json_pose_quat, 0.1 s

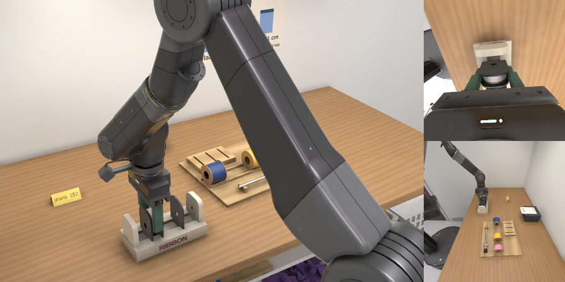R 547 -199 67, 0 -1 -100, 85 -53 0, 55. Camera 60 507 737, 38 -79 -49, -90 -44 1
{"arm": {"position": [0.547, -0.199, 0.067], "rotation": [0.003, 0.874, 0.486, -0.001], "gripper": 0.055}}

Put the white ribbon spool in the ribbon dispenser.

{"arm": {"position": [0.547, -0.199, 0.060], "gripper": 0.045}}
